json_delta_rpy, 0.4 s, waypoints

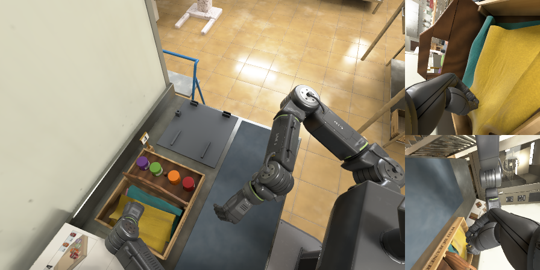R 429 99 193, 58 6 -81, -4 100 4, 0, tips 12 37 103, 18 44 105, 3 41 105, -10 42 103, -23 43 92. L 717 254 44, 44 23 -87, -15 97 17, 0, tips 10 -37 104, 15 -41 105, 4 -41 106, -10 -38 102, -23 -40 92. Base. Camera 391 239 857, 29 -44 -85, -86 -51 -3

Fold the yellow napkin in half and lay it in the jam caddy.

{"right": {"position": {"x": 0.0, "y": -0.1, "z": 0.0}, "thumb": {"thumb_x": 0.9, "thumb_y": 3.2, "thumb_z": -0.8}, "index": {"index_x": -0.4, "index_y": -2.1, "index_z": -0.9}, "middle": {"middle_x": 0.3, "middle_y": -1.3, "middle_z": -0.9}, "ring": {"ring_x": 0.0, "ring_y": 0.1, "ring_z": 0.0}, "little": {"little_x": 0.1, "little_y": -0.4, "little_z": 0.0}}, "left": {"position": {"x": -12.0, "y": -7.9, "z": 34.0}, "rotation": {"roll": -1.2, "pitch": -0.4, "yaw": -0.1}, "thumb": {"thumb_x": 3.0, "thumb_y": -2.0, "thumb_z": -1.0}, "index": {"index_x": 3.0, "index_y": 1.0, "index_z": 0.0}, "middle": {"middle_x": -1.0, "middle_y": 0.0, "middle_z": -1.0}, "ring": {"ring_x": 0.0, "ring_y": -4.0, "ring_z": 0.0}, "little": {"little_x": 0.0, "little_y": -4.0, "little_z": 0.0}}, "base": {"forward": 0.1, "left": -0.1, "turn_left": 0.0}}
